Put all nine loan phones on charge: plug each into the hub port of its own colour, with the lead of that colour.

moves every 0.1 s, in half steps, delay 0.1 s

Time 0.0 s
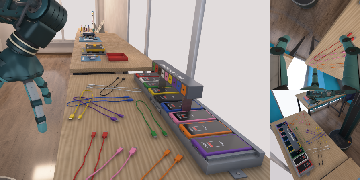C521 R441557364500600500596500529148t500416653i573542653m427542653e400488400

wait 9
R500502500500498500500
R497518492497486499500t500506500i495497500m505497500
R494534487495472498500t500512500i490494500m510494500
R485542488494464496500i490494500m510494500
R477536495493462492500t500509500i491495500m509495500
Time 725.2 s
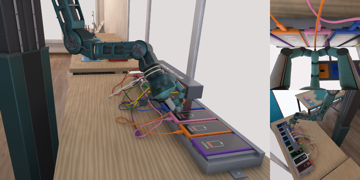C521 R551573420571568519512462592012t500486636i513508637m511494624e452526453

Ri483488486
R500498500i483488485m498501501
Rt500515489i480487482m501499498
Rt500517487i478485478m504498495
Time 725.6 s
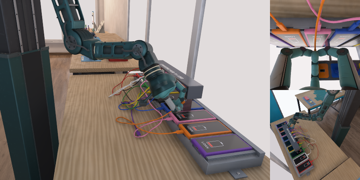C521 R551573420571568519512462592010t500486636i513508637m508495626e452526453

Rt500516488i478486480m504498497
Rt500512491i482488485m499501502
R500496500t500512492i483488486m496502505
R500494500i483488485
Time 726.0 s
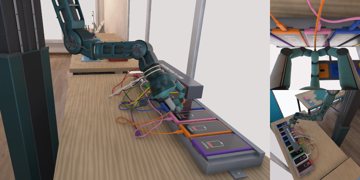C521 R551573420571568519512462592011t500486636i513508637m510494625e452526453

R500494500i483488485m498501501
R500496500t500513491i482488484m500500499
Rt500516488i479486480m502499497
Rt500518486i476485476m505497495
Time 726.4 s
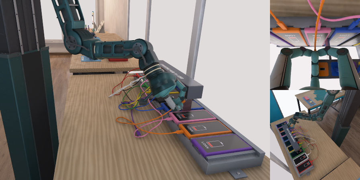C521 R551572420571568519512462592010t500486636i513508637m509495625e452526453

R500498500t500515489i480487481m501499499
Rt500512492i483488485m497502504
R500496500i483488485
Ri483488485
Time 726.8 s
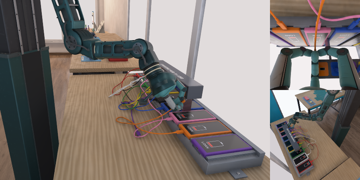C521 R551572420571568519512462592011t500486636i514508637m509495626e452526453

R500498500t500514490i481488483m499500500
Rt500516488i479486479m503498497
Rt500518486i476485476m505497495
Rt500520484i474484473m507496493
Rt500522482i472483469m507496492
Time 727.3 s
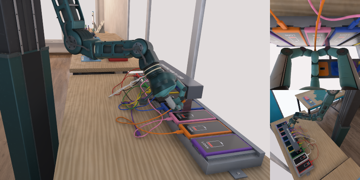C521 R551572420571568519512462592012t500486636i513508637m512493623e452526453

Rt500523480i470482466m506496493
Ri471482466m503498497
Ri470482466m501500501
Ri470482466
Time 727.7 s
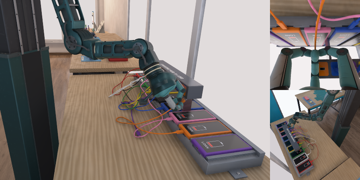C521 R551572420571568519512462592017t500487636i514508637m518490616e452526453

hold
R500496500
hold
hold
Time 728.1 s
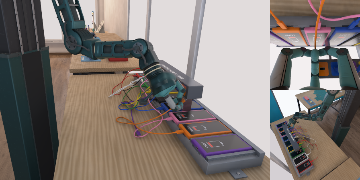C521 R551572420571568519512462592016t500487636i514508637m518490618e452526453

hold
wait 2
R500494500502502499500
R500490500504502501500
R499488498
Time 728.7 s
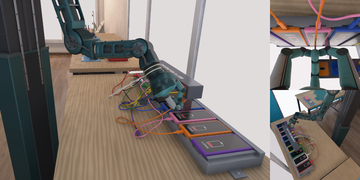C521 R551572420571568519513461591016t500487636i514508637m518490618e452526453

R497488499
R489496500
R484498497
R475488496499500504500
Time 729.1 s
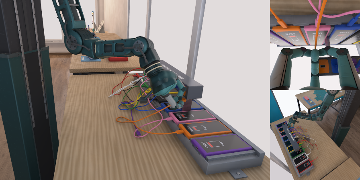C521 R550570420571568520513461591016t500487636i514508637m517490618e451526453

R473476495496500514500
R480462496493498523500
R488460502492498532500t501520483i472483469m498501501
R495464515492498532500t501522481i470482465m500500499
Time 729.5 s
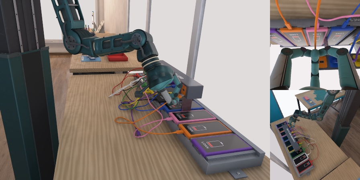C521 R545565419562576517517465592016t500487636i514508637m517490618e455525452

R495476523493500530500t501522481
R496492525495500523500t501522481
R498504518496498518500t501519485i472484471m498501503
R500508511498498511500t501516488i475486477m495503507
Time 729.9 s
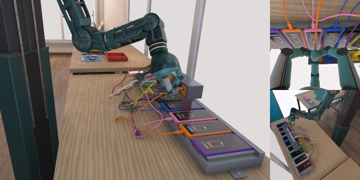C521 R544561423546588514523473594016t500487636i514508637m517490617e461522453

R503504503t501513491i479488482m491505510
Rt501510493i481489484m491505509
Rm494503504
Rt501514489i479488480m499501500
